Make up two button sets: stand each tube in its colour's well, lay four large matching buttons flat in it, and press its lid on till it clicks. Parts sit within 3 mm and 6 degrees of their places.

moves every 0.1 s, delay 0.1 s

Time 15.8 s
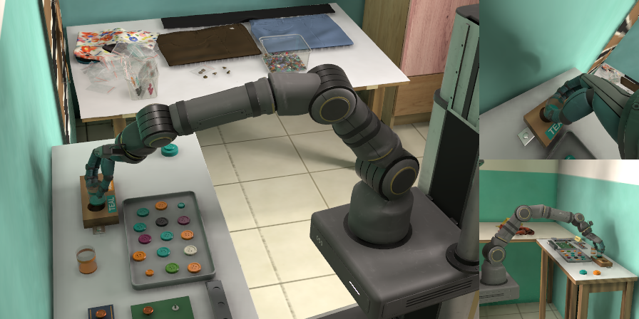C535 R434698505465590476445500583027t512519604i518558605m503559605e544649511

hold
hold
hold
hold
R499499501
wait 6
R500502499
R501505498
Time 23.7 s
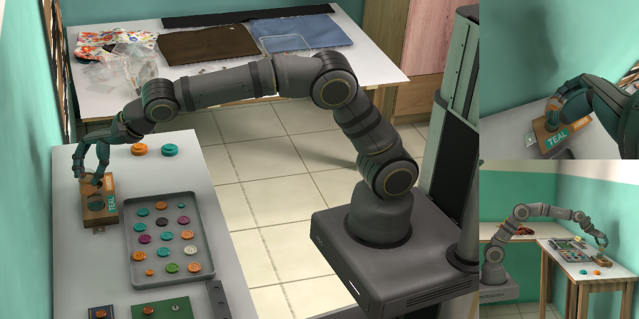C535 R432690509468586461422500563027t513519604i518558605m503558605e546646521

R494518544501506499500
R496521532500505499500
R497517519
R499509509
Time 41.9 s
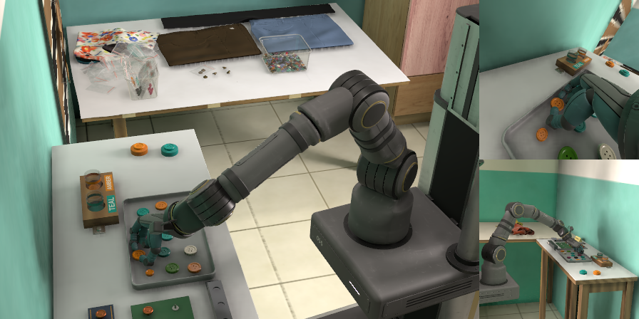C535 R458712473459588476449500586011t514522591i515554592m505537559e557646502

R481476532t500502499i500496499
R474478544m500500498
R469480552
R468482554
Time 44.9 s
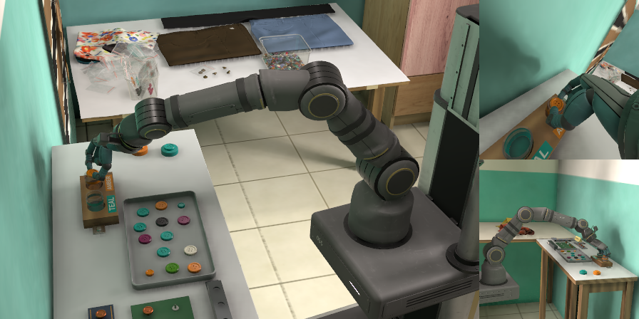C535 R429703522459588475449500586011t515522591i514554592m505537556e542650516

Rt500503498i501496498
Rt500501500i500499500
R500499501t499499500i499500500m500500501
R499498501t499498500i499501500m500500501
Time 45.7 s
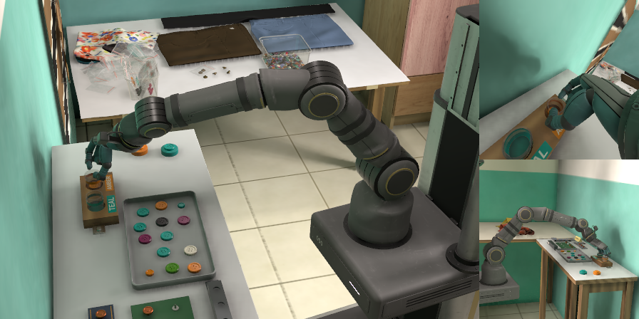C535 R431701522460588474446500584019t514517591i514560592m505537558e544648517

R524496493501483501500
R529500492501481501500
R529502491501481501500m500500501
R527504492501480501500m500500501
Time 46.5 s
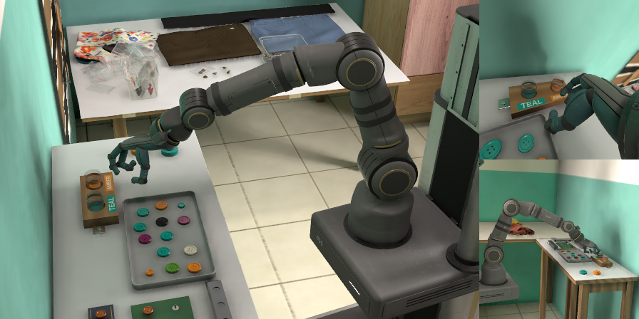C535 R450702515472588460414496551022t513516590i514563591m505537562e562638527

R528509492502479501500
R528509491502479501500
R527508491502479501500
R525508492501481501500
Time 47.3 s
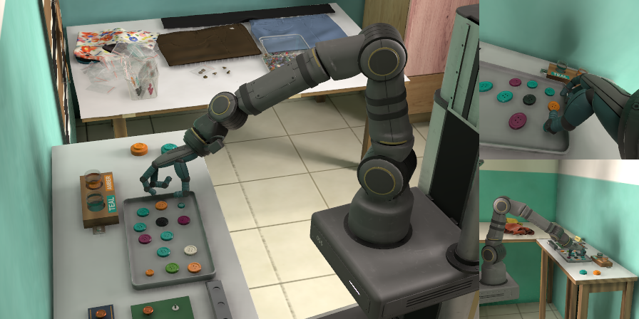C535 R468708509489588454401492508022t513516590i514563591m505537562e570636529

hold
hold
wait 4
R494506499
R488512498
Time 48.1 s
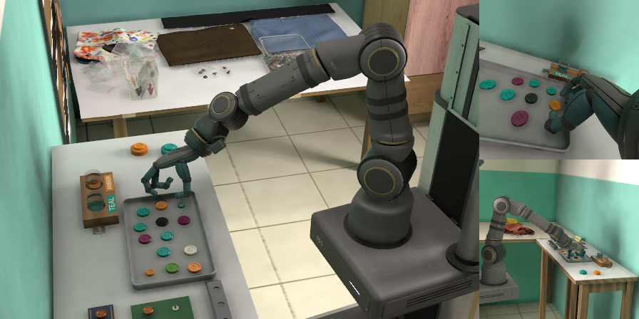C535 R468708509489588454401492508022t513516590i514563591m505537562e569637530

R488516498
R493514500501500499500
R498509500
hold
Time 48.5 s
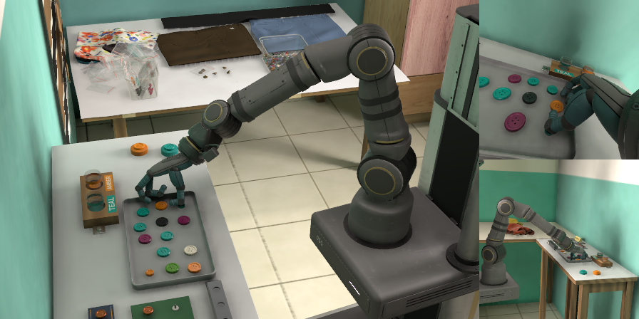C535 R465713509490589455401493508022t515516590i514563591m505537562e564638532

hold
Rt498500501
hold
Rt497500501
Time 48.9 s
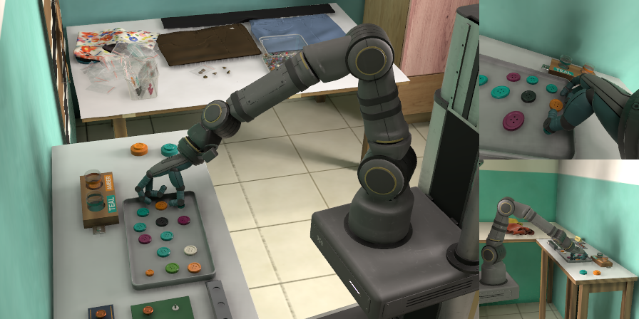C535 R465713509491589455401493508021t515516590i514563591m505537562e564638532

hold
Rt496500501
hold
Rt495500501
hold
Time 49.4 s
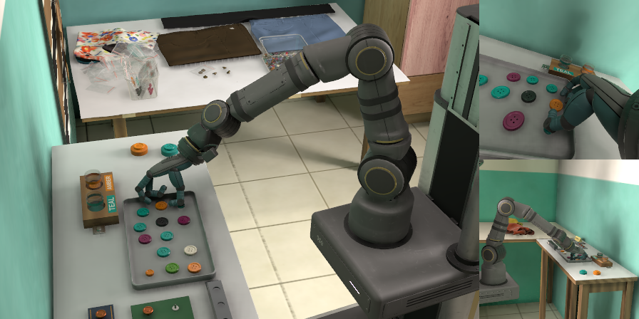C535 R465713509491589455401494508021t515516590i514563591m505537562e564638532

hold
R498501499499496499500t498501500i500499500
R498499499499491496500t499504499i501496499m500500499
R498499499500485494500t499506499i501494499m500500497
R499499500500482495500t500506499i501494499
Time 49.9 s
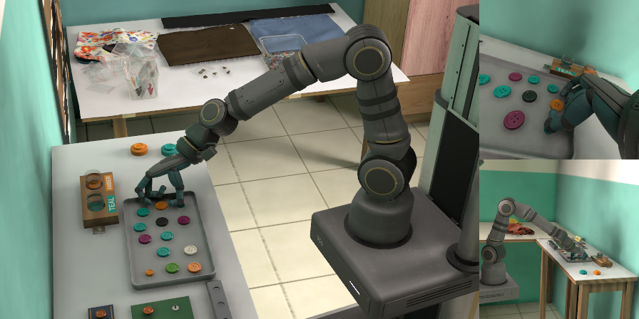C535 R465713509499589454400498498016t514519590i514560591m505537561e562639533

R499502500500481496500t500498501i500502501m500500501e482507514
R499504500500483497500t500496501
Ri499504501
R499501501500496499500m500500501
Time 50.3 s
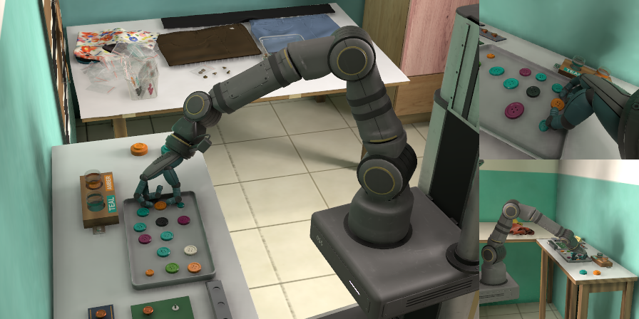C535 R465714509513589456403503477018t514518590i514561591m505537562e556641537

R500500500
hold
hold
R500501500t500505500i500495500
R500502500500500501500
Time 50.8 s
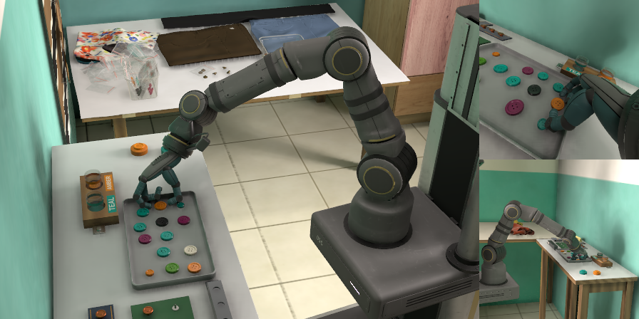C535 R465714509513589456403503476016t514520591i514559591m505536562e555641537

Ri501495500
R500501500500500501500i501495500
hold
Rt500498500i500499500
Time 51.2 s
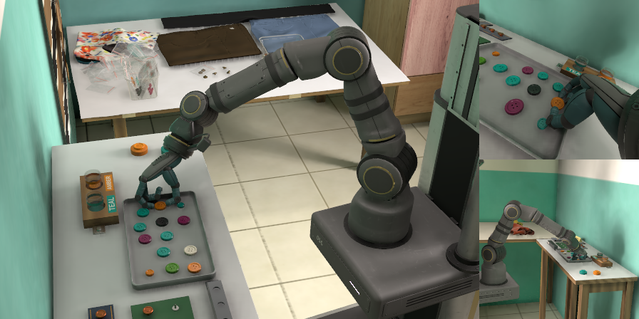C535 R465714509512589456403501477012t514522591i515555592m505536562e556641537

Rt500501499i500498499m500500499
Rt500502499m500500497
R500497500t500504499i500496499
R499493500m500500497
R497486501t500504499i501495499m500500497
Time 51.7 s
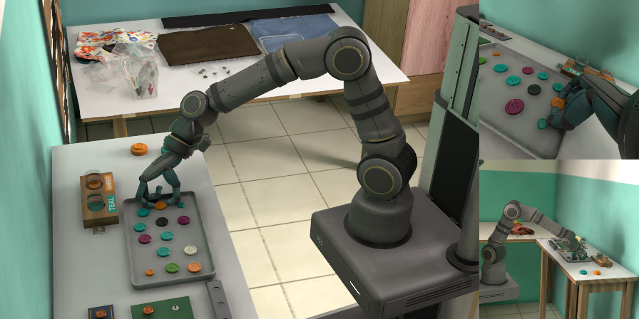C535 R465713509512589456403501476011t514522591i514555592m505537559e556641537

R493481502500502500500t500502499i500497499
R483480506500507500500m500500498
R472482510500513500500
R462484514500518501500
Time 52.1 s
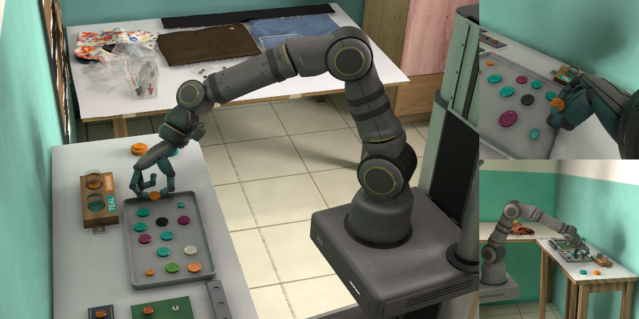C535 R460706511509589455401502484011t514522591i514555592m505537556e555641536

R458484516500520501500
R460485515500519501500t500503499
R463487513500518501500i501496498
R465491513500517501500t500504498i501495498m500501499
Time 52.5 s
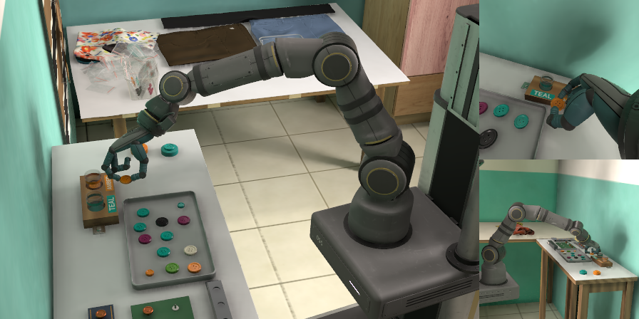C535 R444701516497589454400501508011t514522591i514555592m505537556e549644535

R464494513500516501500t500505498i501494498m500501498
R466498512500514501500
R470501510500513501500t501506497i501493497m500500498
R482502506500509501500
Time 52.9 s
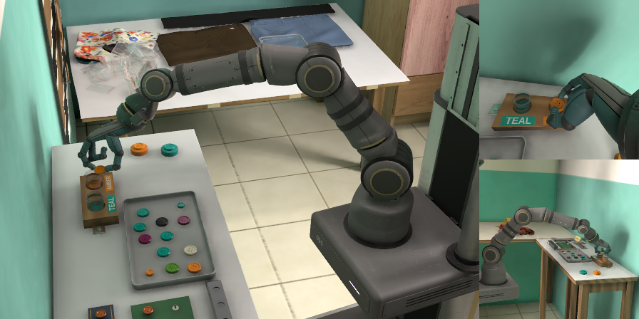C535 R430700521487589456404500529011t514522591i515555592m505538554e541649533

R492501503i501494497
Rt500503498i501496498
Rt500502499i501497499m500500501
hold
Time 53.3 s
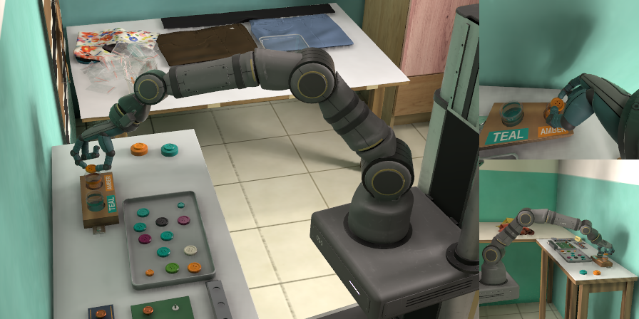C535 R429700522486589456405500531011t515522591i515555592m505537554e540650533

Rm500500502
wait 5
R499499501
hold
R500500501
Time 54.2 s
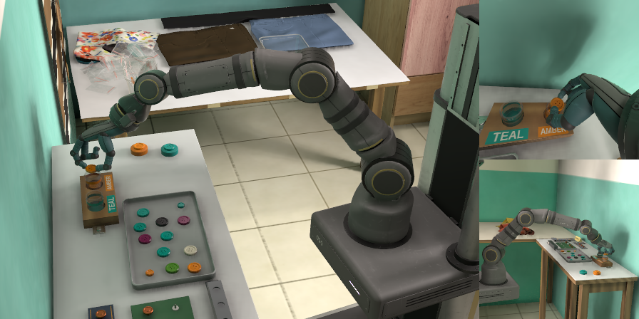C535 R429700522486589456405500531011t515522591i515555592m505537555e539650533

hold
hold
hold
R500503500
R500506499
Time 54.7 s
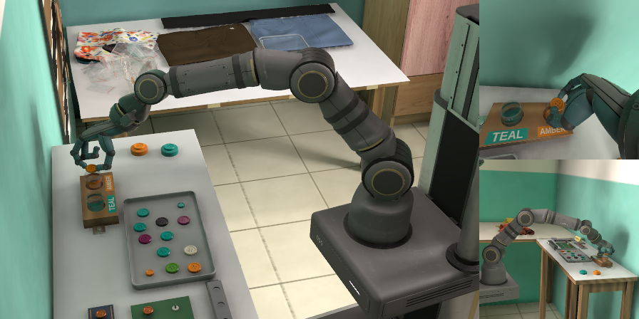C535 R429700522486589456405500531011t515522591i515555592m505537555e540650533

R501507499500500499500
R501506499
R500504500
hold
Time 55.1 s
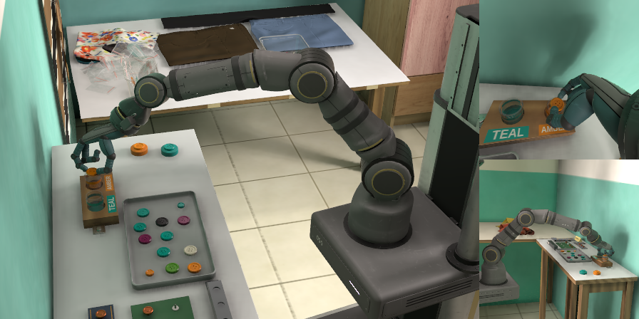C535 R430702522486589456405501531011t515522591i515555592m505537555e539651533

hold
hold
hold
hold
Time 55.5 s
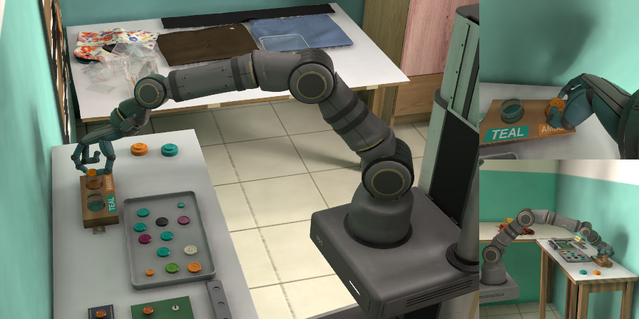C535 R430703522486589456405501531011t515522591i515555592m505537555e539651533

hold
R500500500m500500501
R500499500t500501499i500499499
R500498500t500499500i500501500m500500499
R501496499m500500499
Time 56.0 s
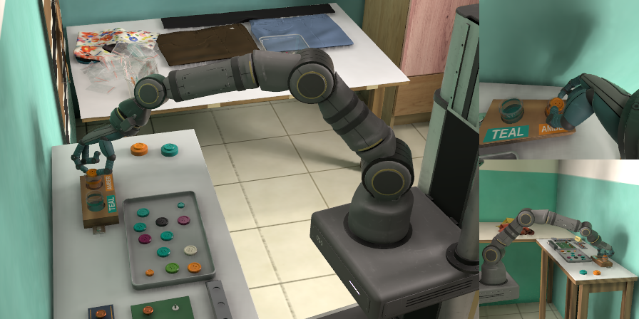C535 R430702522487589456405501531012t515522591i515555592m505537556e539651533

R509493491500501500500t500498500i500502500
R519491481500503500500t499494501i499507500m500499503
R531492469500505499500i499507500m500500505
R539496461500506498500t499496500m500500505
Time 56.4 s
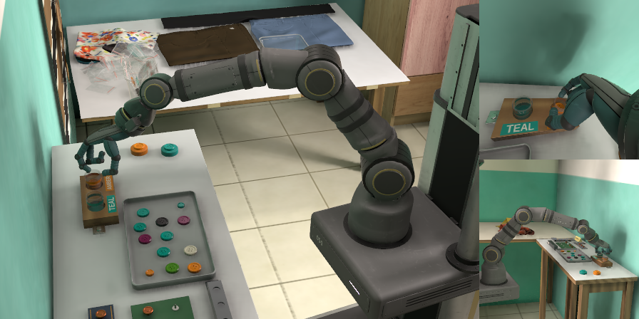C535 R436700516485589457406501534019t514517591i514561592m505537558e545646529

R543500456499506498500m500500504
R544503455499506498500t500500499
R545506456499506498500
R545508456500506498500m500500501
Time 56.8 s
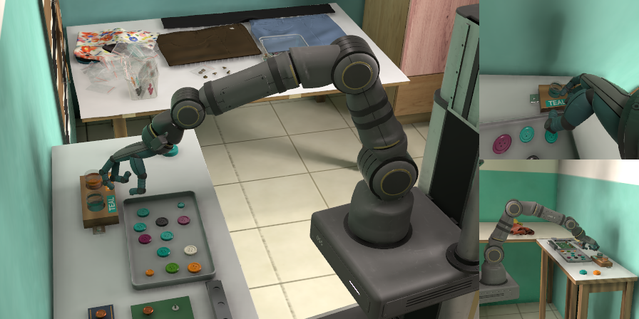C535 R454701497483589457409503542021t514516591i514563592m505537562e560639523

R544509456499506498500
R543509456499506498500
R543510456499507498500
R544510456499507498500
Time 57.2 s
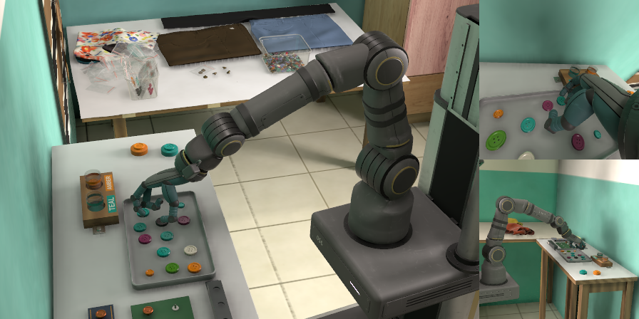C535 R471705480482589458413505549021t514516591i514563592m505537562e569637521

R543509457499507498500
R540508459499506498500
R531507468500505498500
R521505478
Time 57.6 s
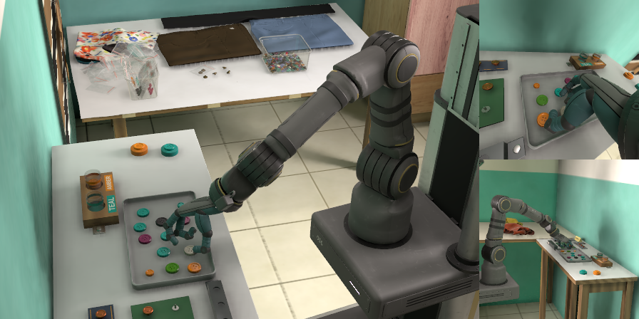C535 R485708466480589459417507556021t514516591i514563592m505537562e573636520

R511502489
hold
R500500500
hold
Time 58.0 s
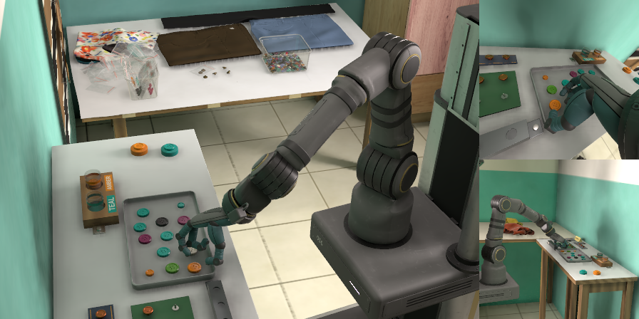C535 R487708464480589459417508556021t514516591i514563592m505537562e573636520

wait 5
R494506502499501500500
R489513504
R490516504
R494514503
